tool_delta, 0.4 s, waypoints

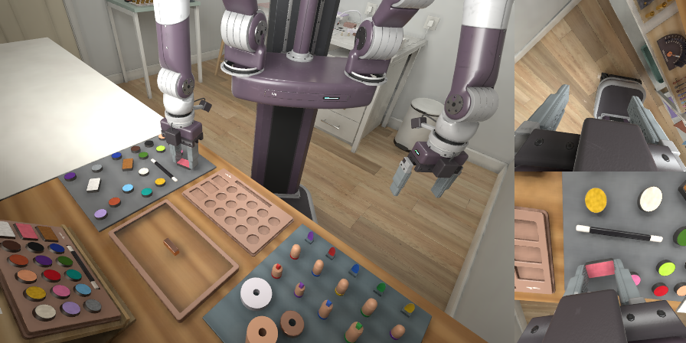R -160 498 611, 0 100 0, -91 0 42, 43. L 416 440 481, 0 100 0, -100 0 -2, 94. Base. Camera 1265, 5 65 76, 100 -8 0

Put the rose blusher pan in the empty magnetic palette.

R506485475501500501490 L500500500500500500500 B500500500
